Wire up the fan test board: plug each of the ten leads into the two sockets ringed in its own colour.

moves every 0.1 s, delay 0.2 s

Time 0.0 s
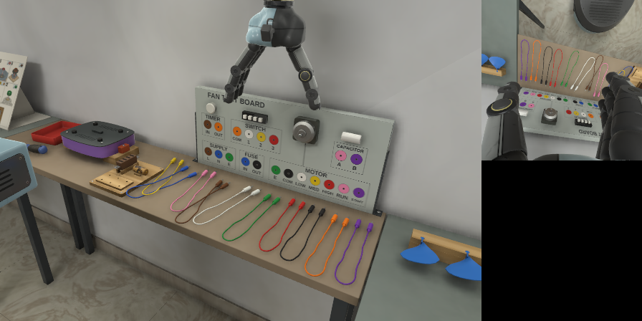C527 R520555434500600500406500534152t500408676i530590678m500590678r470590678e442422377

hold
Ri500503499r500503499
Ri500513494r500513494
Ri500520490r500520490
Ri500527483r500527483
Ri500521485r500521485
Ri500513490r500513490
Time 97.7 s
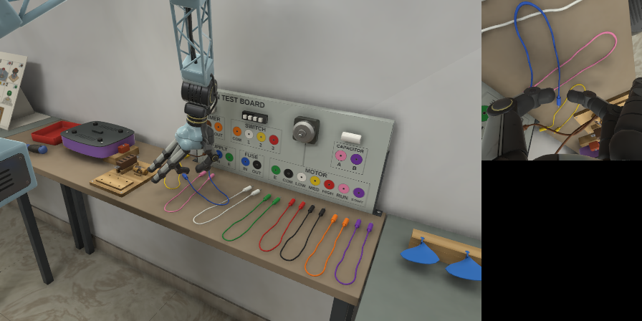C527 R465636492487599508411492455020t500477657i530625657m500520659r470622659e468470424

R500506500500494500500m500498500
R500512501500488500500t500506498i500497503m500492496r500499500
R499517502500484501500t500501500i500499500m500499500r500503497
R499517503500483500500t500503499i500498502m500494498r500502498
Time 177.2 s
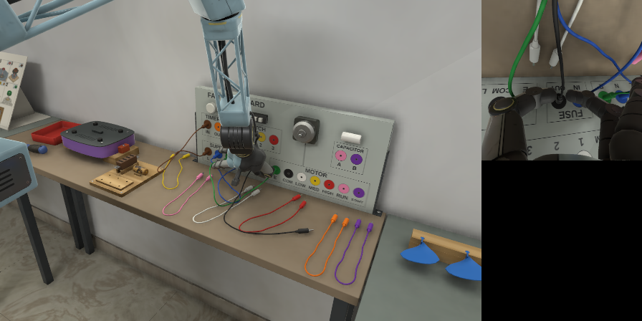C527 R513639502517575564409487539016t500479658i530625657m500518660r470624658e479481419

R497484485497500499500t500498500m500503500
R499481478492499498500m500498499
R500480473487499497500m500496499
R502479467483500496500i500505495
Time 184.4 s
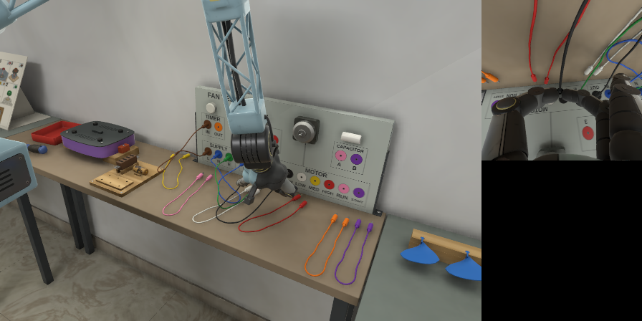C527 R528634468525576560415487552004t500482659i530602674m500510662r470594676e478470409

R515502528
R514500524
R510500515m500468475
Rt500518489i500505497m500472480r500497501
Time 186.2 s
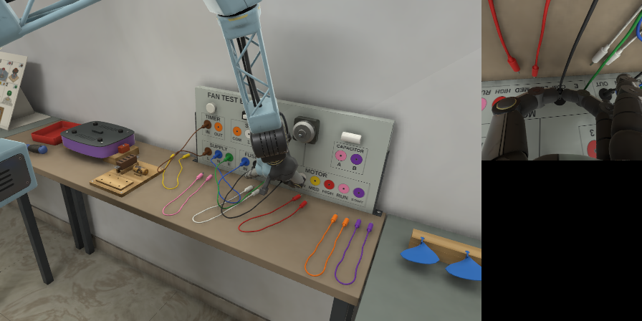C527 R536637485522576561413487548004t500482659i530606671m500510662r470593677e482479413

R503499504500498500500t500518488m500472479
R502499502501496500500t500520487m500469476
R500499502501495500500t500522485m500467473
R500500503501496500500t500521486i500499500m500468475r500499500
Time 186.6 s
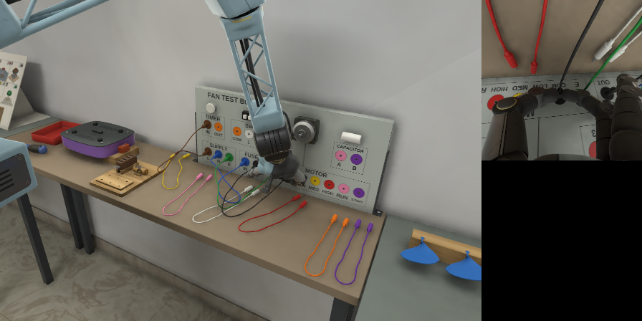C527 R538637487521575562412487546004t500483659i530606671m500510662r470595677e483480412

R501500504500497500500t500518489i500499501m500472480
R501500506t500519487i500498501m500470477r500499500
R502499506t500521486m500467474
R500500505t500522485i500499500m500466472
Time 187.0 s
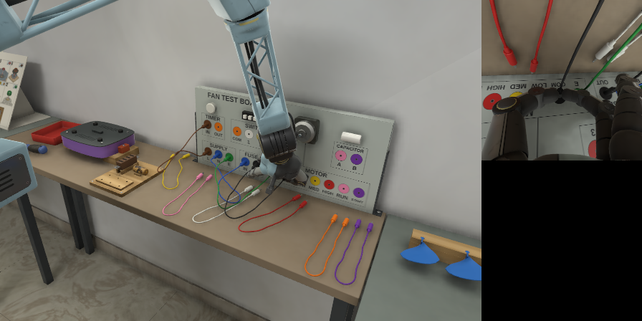C527 R538637487518575564410487541004t500483659i530605672m500510662r470594677e485482410

Ri500499500
Ri500498501r500501500
Ri500496502
hold
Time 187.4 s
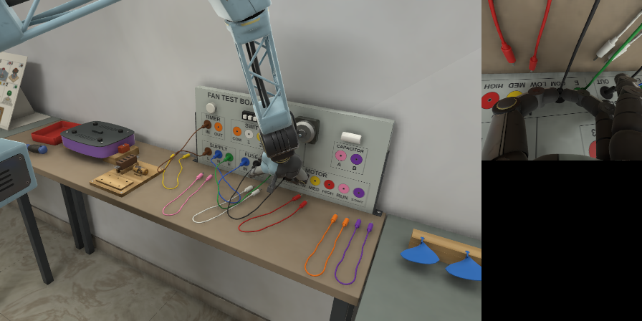C527 R538637489518575564410487541004t500483659i530603673m500510662r470594677e485482410

Rt500522486i500498501m500467474r500501499
R500500501t500515490i500508496m500478483r500510494
R499501499501499500500t500503496i500519487m500497493r500523486
R498502497501498499500t500497499i500520486m500508497r500522487
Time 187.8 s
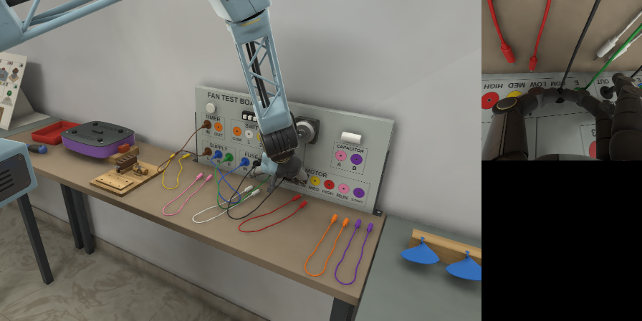C527 R539637489518575564410487541004t500483659i530602673m500510662r470597675e485482410

R497504496500497499500t500496499m500509498r500516489e505503494
R496505495500496500500t500496500i500515487m500509501r500510492e506504493
R497506496501496500500t500498500i500511489m500504501
R498506498i500509491
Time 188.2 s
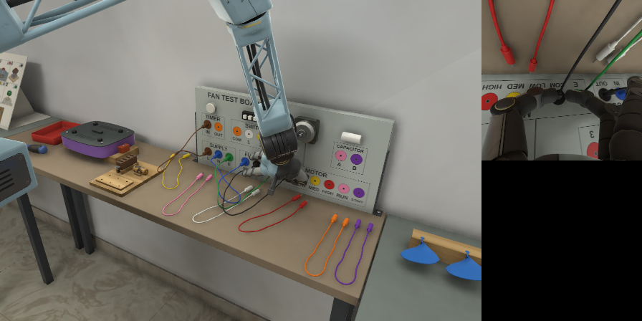C527 R538638488517575565408487538013t500480658i530620661m500517659r470619662e485483409

R499504500m500499500
hold
Ri500501500
Rt500503500i500497503m500498500
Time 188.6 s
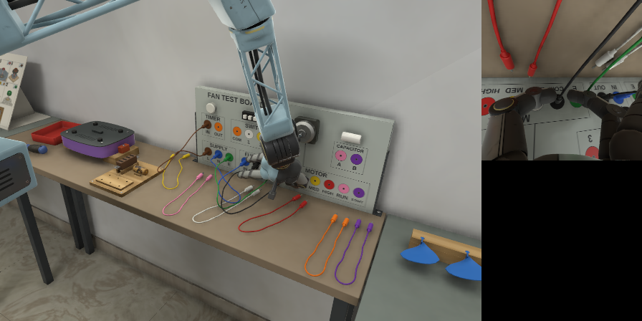C527 R537639487515574566407487535017t500479658i530629652m500519660r470624658e487485408

Rt500505500i500495505m500495500
hold
Rt500504500i500499500m500495500
Rt500503500m500495500
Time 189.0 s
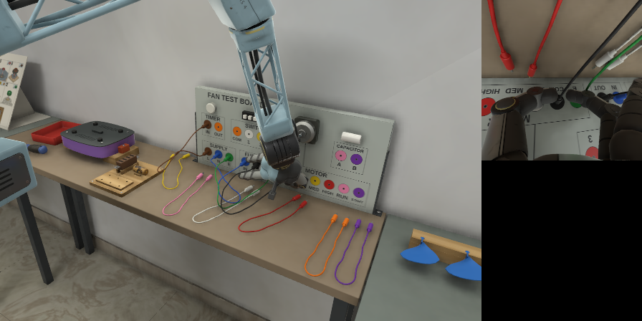C527 R537640487515574566407487535011t500482658i530624657m500516660r470624657e487485408

Rt500503500m500495500
Rt500504500m500494500
Rt500499500m500494500
Rm500497500
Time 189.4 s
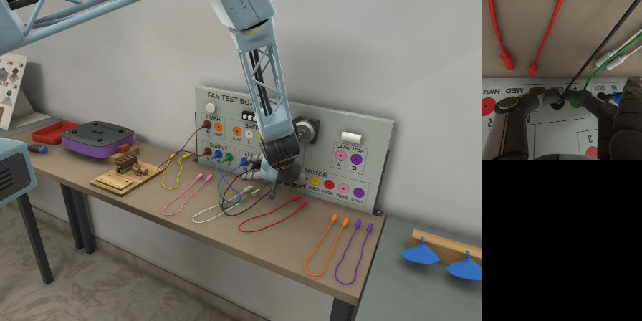C527 R537640487515574566407487535003t500485658i530620661m500512661r470624657e487485408

Rt500504498i500504496m500494496r500499501
R500500501t500509495i500501499m500489492r500496504
R500500502t500512494i500497502m500483489r500492507
R501500504t500511494i500495504r500492507
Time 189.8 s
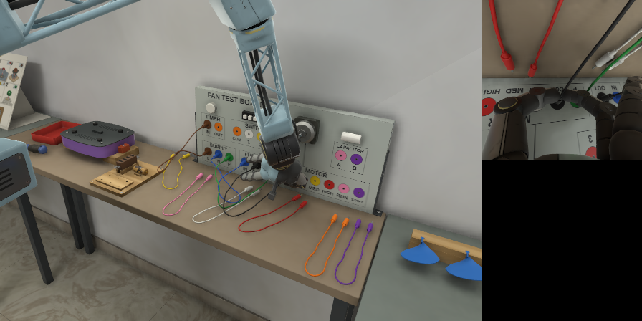C527 R537640487515574566407487535001t500485658i530619662m500509660r470624658e487485408

R501500505i500495504m500484490r500492506
R502499507i500497502r500492506
R503499509i500498501r500493505
R503499511500500500500i500498501r500494504
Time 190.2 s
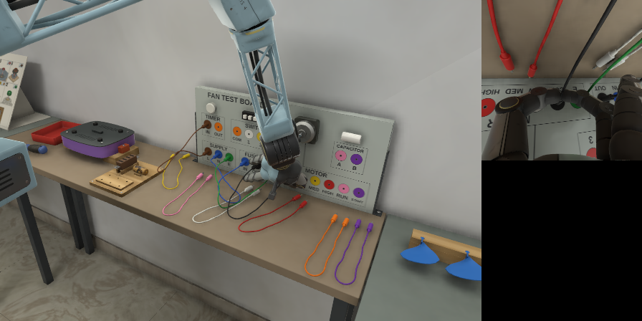C527 R537640488515574566407487536000t500487657i530610669m500508659r470613667e487485408

R504499511i500496502r500497502
R503500510i500495503r500497502
R503499510i500494503r500497502
R502500511i500495503m500484492r500498501
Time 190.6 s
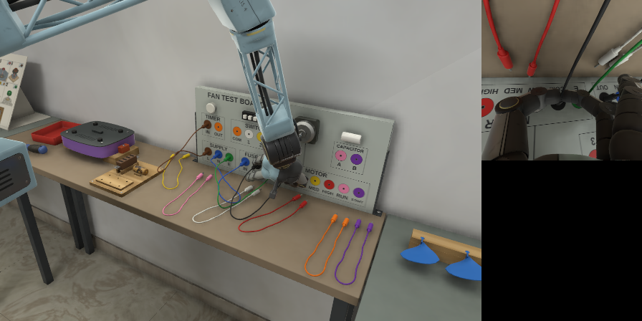C527 R538640489515574565408487536000t500487656i530606671m500508658r470608670e487486409

R502499511i500495502
R502499511
Ri500497501r500498501
Ri500495502r500497501
Rt500508497i500497501m500485493r500498501
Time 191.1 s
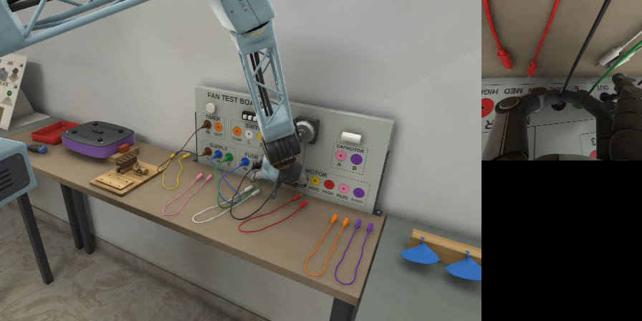C527 R538640489515574566408487536000t500488655i530599675m500509658r470605672e487486409

R501499509t500502499i500508496m500493497r500507496
R501498508t500494502i500517491m500506501r500516490
R501498506t500489503i500522487m500513502r500514490
R500498504t500489503i500518488m500514503r500510492
R498499501t500490502i500511491m500514503r500509492
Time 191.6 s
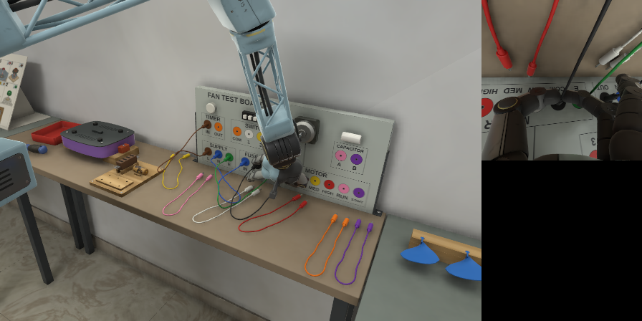C527 R538640489515574566408487536002t500485656i530608669m500511658r470613667e487486409

R496499499t500496501i500507494m500513504r500507494
R496498497t500499500i500506495m500512504
R495495493t500501500i500504496m500509503
R495490489499500500500i500503497
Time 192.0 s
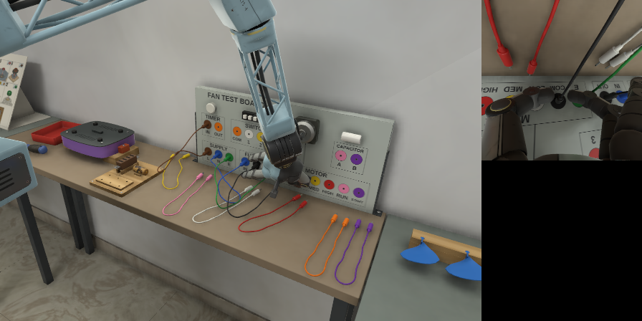C527 R538639489515574566407487535023t500475658i530623658m500521659r470624658e487486409

R495486485497500499500
R497483479493500498500i500505495m500496499
R499482474489499497500m500494499
R501480469485499496500
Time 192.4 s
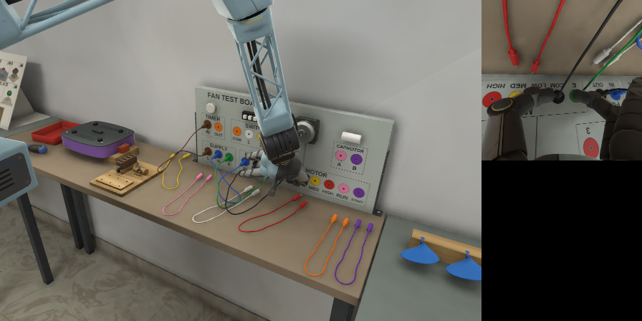C527 R537635484516575564407489536029t500476658i530624658m500528662r470625657e485481407

R503479464483499495500m500497499e480466498
R505480456483500495500e481469495
R509486449488501497500i500502498e489477489
R515496447497501500500i500501499e506491476
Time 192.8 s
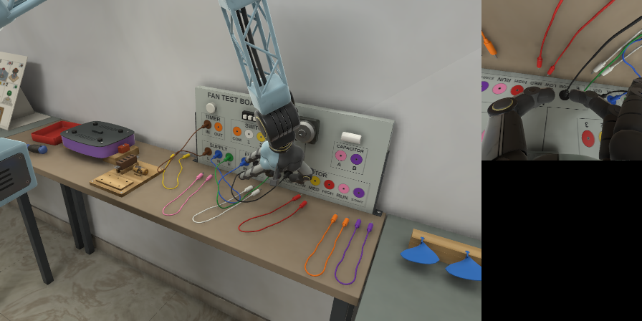C527 R538627468521587545407504536023t500476658i530625657m500522660r470625657e477465406

R524506449505501502500
R534511454510500503500
R543512463512500503500
R548511470512501503500
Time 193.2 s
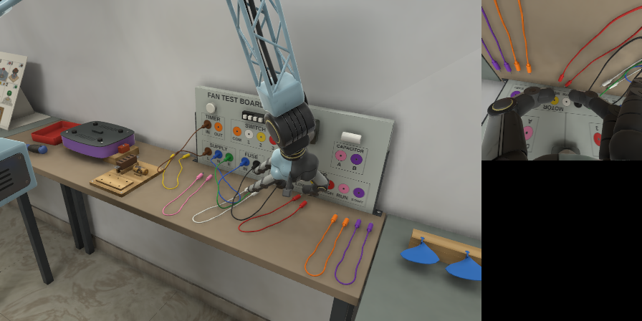C527 R545627450521586546407503537023t500476658i530624657m500522660r470625657e480463398

R550512479512501503500
R551512495511501503500e525542483
R546511512509501502500e520542494
R535508522506501501500e512533503
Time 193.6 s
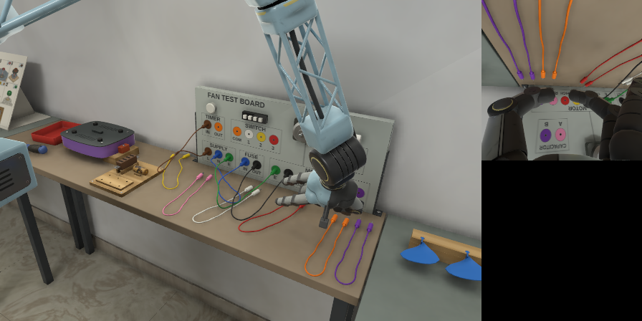C527 R564631439517579560408492537022t500476658i530624658m500522660r470625657e491476386

R521505522
R510502514501501499500
R503500505
hold
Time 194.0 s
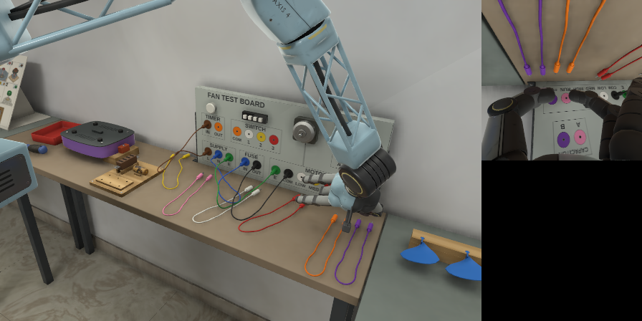C527 R577634447515575565408487537022t500476658i530624658m500522660r470625657e497490386

hold
hold
R498511498500503499500i500501499m500499500
R496522496500505499500
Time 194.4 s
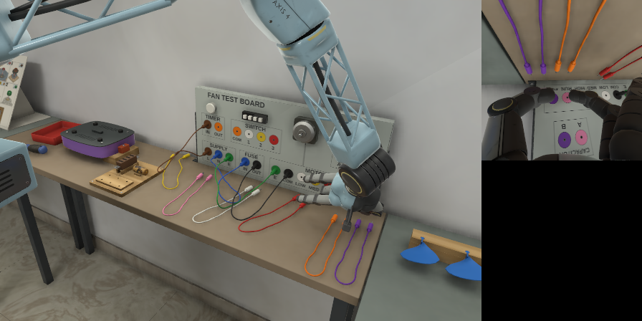C527 R577634447516574565408487538022t500476658i530624658m500522660r470625657e497491387

R495529495500507500500t500504498i500499500m500493497r500497502
R496527495500507500500t500501500i500501499m500499500r500501500
R497523497t500502499m500497499r500501500
R499518500500502499500t500507497i500501499m500490496r500496504
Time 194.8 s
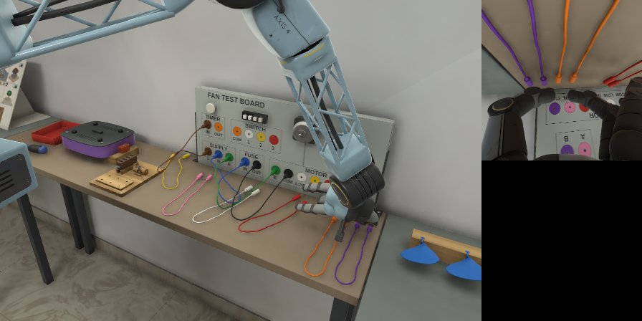C527 R576644445522574563412488545017t500478657i530621661m500518659r470623658e499496385

R501514502t500499500i500503497m500500501r500499500e504512498
R502510504t500499501i500505496m500503502r500501499e503510499
R504506506i500503497e502509502
R504506509500500500500i500502498r500503497
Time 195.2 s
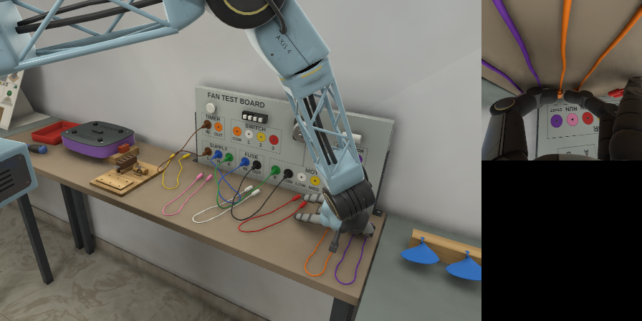C527 R576650446524574563412488547011t500480656i530621660m500515658r470620661e501500384

R503505507t500501502i500501499m500499501r500503497
R501505505t500504502m500495500
Ri500499501m500495500
Rm500495500
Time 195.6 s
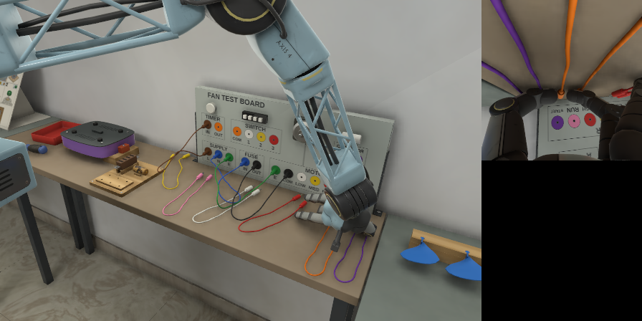C527 R578651447524574563412488547012t500482656i530626656m500518660r470621661e501502385

Rt500497502m500499500
Rt500505498i500495504m500488493r500502498
Rt500512494i500493506m500477485r500498501
Rt500518490i500493506m500470479r500495504
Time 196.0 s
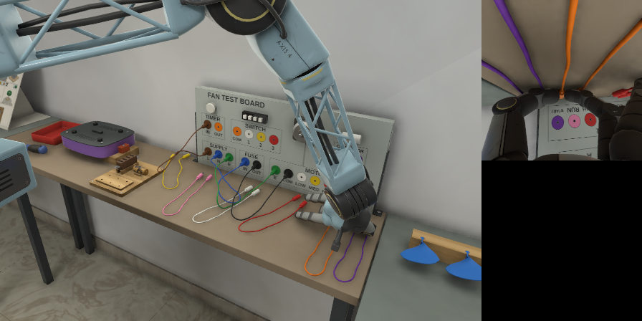C527 R578651448524574563412489547007t500484656i530626656m500514660r470621660e501502386

R499504502i500493506r500494505
R499499502i500493506m500470478r500495503
R498493501t500519489i500493506m500469477r500496502
R497486498i500492506r500496502
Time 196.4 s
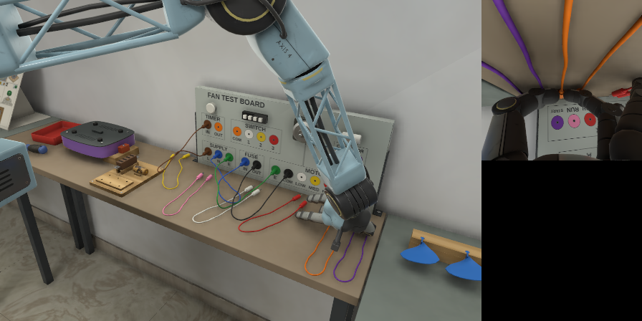C527 R578651448523574563412488547005t500484656i530624658m500513660r470613667e501502386

R496481493t500520488i500492506m500468476r500492505
R495481491t500517490i500492506m500472480r500492505
R496483492t500513492i500492505m500476484r500492505
R497490495t500510494i500492505m500481488r500492504
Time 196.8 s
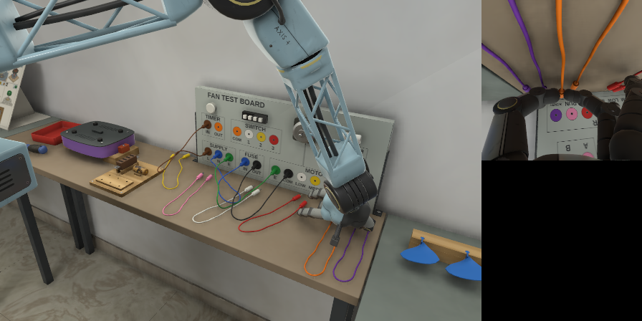C527 R576645446524574563412488547005t500485657i530614665m500513661r470605672e500497385

R499495498t500509495i500492505m500483490r500496502
Ri500492505
Ri500492504r500499500
R500498500501500500500
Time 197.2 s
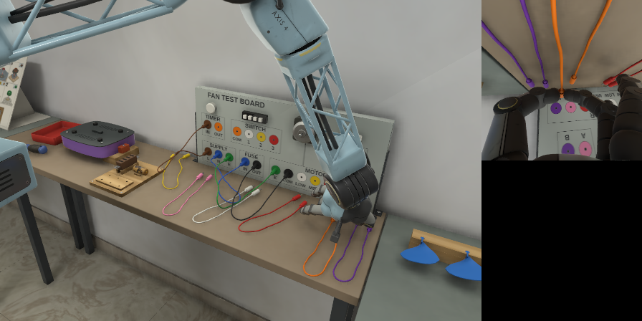C527 R575641445524574563412488547005t500485658i530604672m500513661r470597676e499492384

R500486502503501498500i500496502
R500472504505503496500i500496502r500498500e496480485
R500456507507505494500e492469482
R500447508509505494500e489465483
